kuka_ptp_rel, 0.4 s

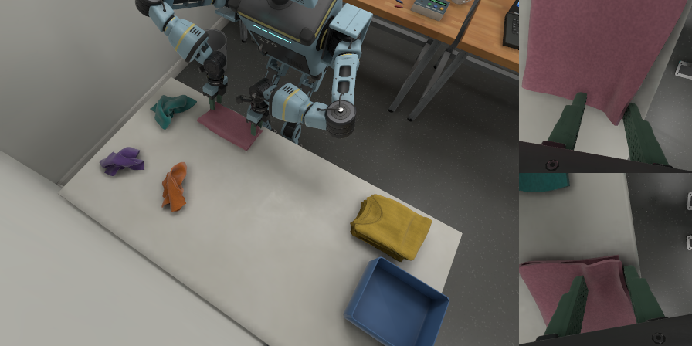R joints 139 30 -126 131 -106 61 10, 401 -133 833, 19 0 -98, -98 -3 -19, 40. L joints 118 30 -102 124 71 -82 10, 412 90 834, 19 1 -98, -98 -4 -19, 40. Torso joints 377. Base. Camera 984 470 1898, -35 -22 -91, -55 84 1

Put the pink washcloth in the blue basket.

R: PTP_REL {A1 -0.26, A2 0.58, A3 1.13, A4 -0.37, A5 7.71, A6 -0.15, A7 -4.35}
L: PTP_REL {A1 -0.53, A2 0.07, A3 0.93, A4 1.29, A5 5.56, A6 -0.23, A7 0.18}
